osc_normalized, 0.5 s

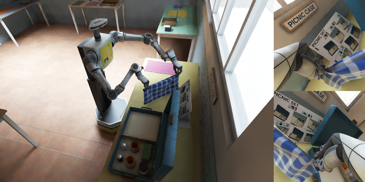R 627 -158 247, 16 -8 -98, 88 -44 18, 0, tips 17 38 134, 25 52 135, 5 55 136, -11 51 131. L 861 153 245, 15 -9 -99, -86 49 -17, 0, tips 17 -42 135, 26 -54 136, 5 -53 135, -11 -51 131. Base. Camera 1010 -1189 1326, -30 63 -71, 92 38 -5

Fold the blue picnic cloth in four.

[-0.418, 0.321, -0.504, -0.023, -0.034, -0.033, 1.00, 0.000, 0.000, 0.000, 0.000, 0.000, 0.000, 0.000, 0.000, 0.000, 0.000, 0.000, 0.000, -0.418, 0.327, -0.504, -0.020, -0.039, -0.052, 1.00, 0.000, 0.000, 0.000, 0.000, 0.000, 0.000, 0.000, 0.000, 0.000, 0.000, 0.000, 0.000, 0.000, 0.000, 0.000]
